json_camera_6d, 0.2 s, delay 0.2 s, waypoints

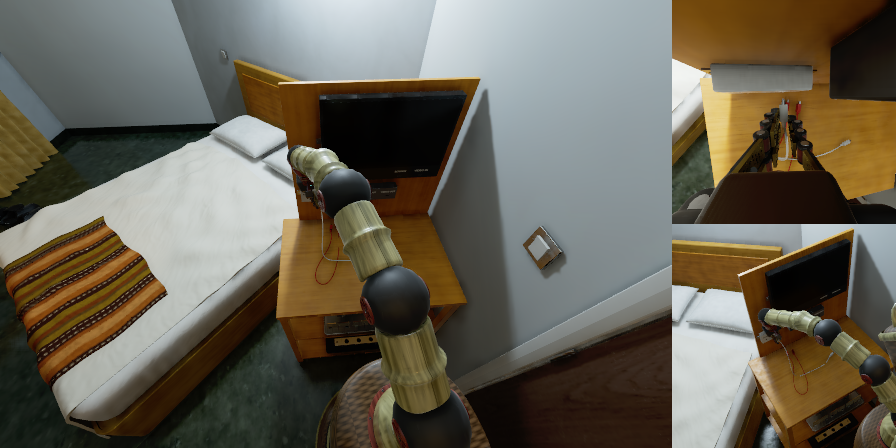R -74 -96 1114, 20 49 85, 97 -21 -10, 12. Base. Camera 1741, 0 -66 -75
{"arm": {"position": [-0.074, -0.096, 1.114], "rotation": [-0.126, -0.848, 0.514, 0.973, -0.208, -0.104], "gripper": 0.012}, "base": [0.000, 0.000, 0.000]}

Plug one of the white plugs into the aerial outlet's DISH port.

{"arm": {"position": [-0.072, -0.102, 1.120], "rotation": [-0.126, -0.847, 0.517, 0.973, -0.206, -0.102], "gripper": 0.000}, "base": [0.001, 0.000, 0.000]}
